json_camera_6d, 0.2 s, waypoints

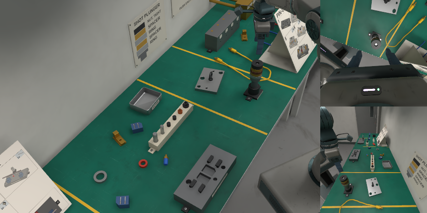R 377 -237 1371, 8 69 72, 11 -72 68, 72. Base. Camera 1117, -8 -69 -72
{"arm": {"position": [0.377, -0.237, 1.371], "rotation": [-0.991, -0.025, 0.129, 0.107, -0.721, 0.685], "gripper": 0.072}, "base": [0.000, 0.000, 0.000]}

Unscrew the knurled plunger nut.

{"arm": {"position": [0.382, -0.238, 1.377], "rotation": [-0.875, -0.297, 0.382, 0.478, -0.653, 0.587], "gripper": 0.072}, "base": [0.000, 0.000, 0.000]}
